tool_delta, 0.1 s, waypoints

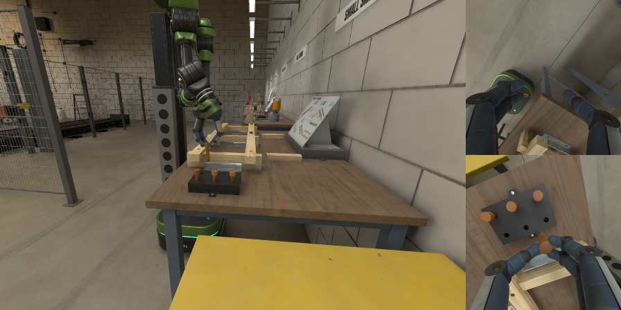R -86 159 678, -6 100 2, -93 -7 35, 10, tips 0 -13 144, 12 16 146, -12 12 146. L -178 158 1965, 0 100 0, 91 0 41, 60, tips 0 39 146, 12 -38 146, -12 -38 147. Base. Camera 306, 0 29 96, 100 -1 0

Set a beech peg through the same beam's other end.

R445469478499501485490t500522488i500479491m500483492 L500500500500500500501t500500500i500500500m500499500 B500500500
